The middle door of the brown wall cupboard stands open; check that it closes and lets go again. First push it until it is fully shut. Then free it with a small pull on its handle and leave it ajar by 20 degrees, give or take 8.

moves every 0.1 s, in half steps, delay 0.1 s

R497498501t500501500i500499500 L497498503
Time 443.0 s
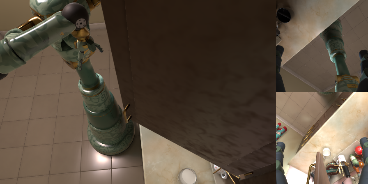C560 R456635357500600500565500576083t500451596i500549597e401603328 L526635390500600500435500424084t500550596i500451597e505603449

R501500498500498496500t500509500i500488500 L496498518
R504502491500492489500t500512500 L498498543
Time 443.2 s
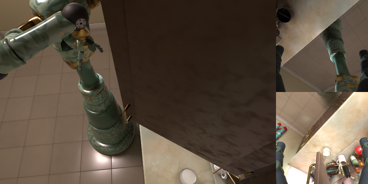C560 R456635356500600500564500576083t500451597i500548597e401603328 L526635390500600500435500424084t500550596i500451597e505603449

R507502484499488482500t500511499i500490499 L499498570
R512502479499484478500t500508499i500490499 L499500590
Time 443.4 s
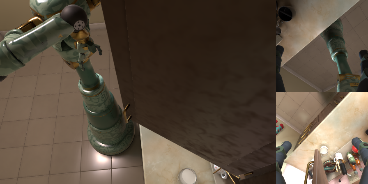C560 R457636355505600500561496579067t500460597i500538597e400604327 L526635396500600500435500424084t500550596i500451597e505604453

R512504473501480474500t500507500i500489500 L499500590
R513504466500480471500t500506500i500489500 L499498574
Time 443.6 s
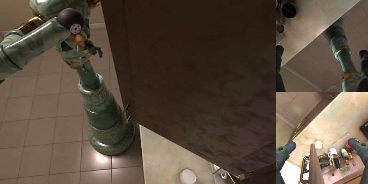C560 R459636352514599501556491583057t500465596i500533597e398607326 L527635406500600500435500424084t500550596i500451597e505606462

R514506460501480470500t500505500i500495500 L498498554
R510506458501478470500t500505500i500496500 L497498536
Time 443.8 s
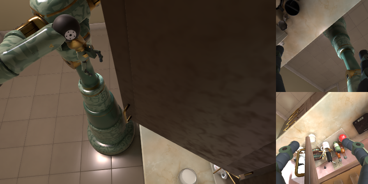C560 R461636348525597503548485587047t500469596i500527597e395610324 L527635414500600500435500424084t500550596i500451597e505608469

R507504459501478470500t500501501 L497498521
R507504459499478469500t500507500i500481496
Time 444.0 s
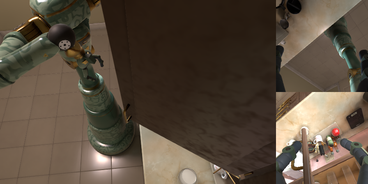C560 R463637344536593506538480590043t500471596i500526597e391614322 L527635417500600500435500424084t500550596i500451597e504610473

R507502461499478469500t500502500i500499500
R507502461501480470500i500501500
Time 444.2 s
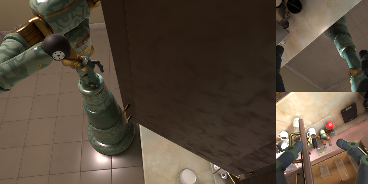C560 R464638339546588509527476593033t500474597i500518596e387618321 L527635417500600500435500424084t500550596i500451597e504610474

R505502460501480470500t500501500i500508501 L497500503
R504502462501478470500t500501500
